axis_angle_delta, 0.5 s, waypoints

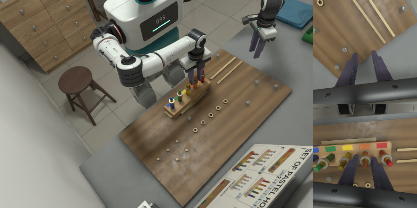R 350 16 125, 0 0 -100, 16 99 0, 34. L 453 300 174, 0 0 -100, -90 45 0, 36. Base. Camera 809 -448 970, -48 24 -84, 62 77 -14

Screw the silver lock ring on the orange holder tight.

right position: 0.0 0.0 0.0; rotation: 0.00 0.00 1.00 57.7
left position: 0.0 0.0 0.0
base: 0.0 0.0 0.0
